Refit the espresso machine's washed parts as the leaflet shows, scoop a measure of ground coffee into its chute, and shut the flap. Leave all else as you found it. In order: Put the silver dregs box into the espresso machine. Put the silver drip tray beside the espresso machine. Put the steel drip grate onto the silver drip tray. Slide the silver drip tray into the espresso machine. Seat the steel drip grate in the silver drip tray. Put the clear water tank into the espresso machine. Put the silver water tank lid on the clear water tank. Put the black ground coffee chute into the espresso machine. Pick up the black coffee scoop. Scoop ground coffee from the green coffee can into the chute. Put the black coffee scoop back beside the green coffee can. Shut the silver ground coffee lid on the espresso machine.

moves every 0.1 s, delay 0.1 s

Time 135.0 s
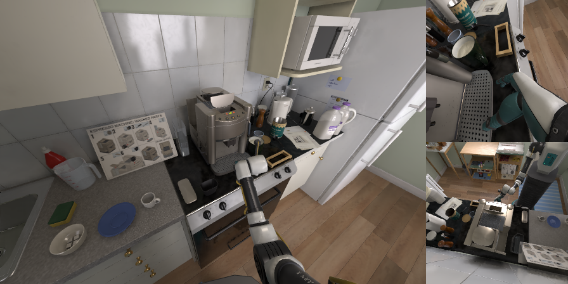C538 R541648393449561560585545527096t515491624i524602625m506602625r490540566l479539559e537631277

R503501507506486486500
R503502507506487486500
R503502508506487486500
R503502508506486486500
R503501508505486486500
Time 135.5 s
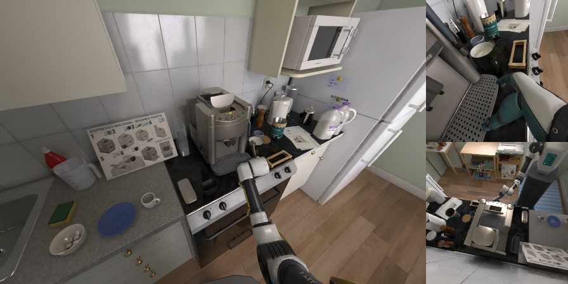C538 R543649397451568555584520551096t515491624i524602625m506602625r490540566l479539559e540631277

R503501508505486486500
R503503509506487486500
R504505509506488487500
R503509508504491491500
R501511507
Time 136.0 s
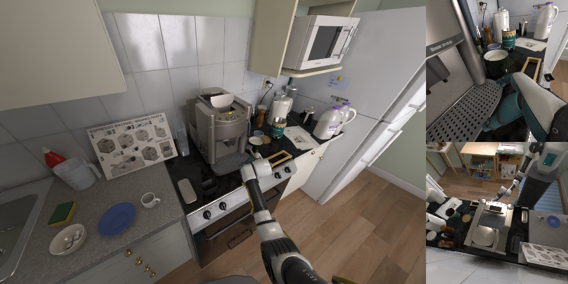C538 R546651402455574550572496569096t515491624i524602625m506602625r490540566l479539559e543630278

R499509504
R499504500500500500500
R498500498
hold
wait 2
R497503500501501499500
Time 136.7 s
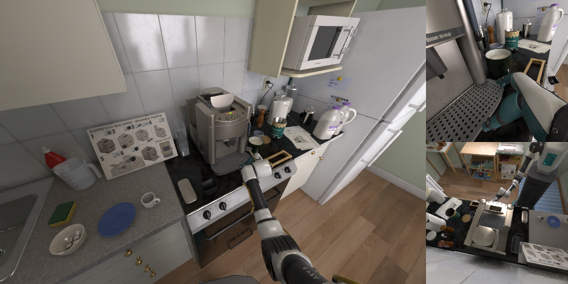C538 R546654404455574550570495571096t515491624i524602625m506602625r490540566l479539559e544629279

R496505501501502498500
R496506500501501498500
R497504499
R498505498
R498504498
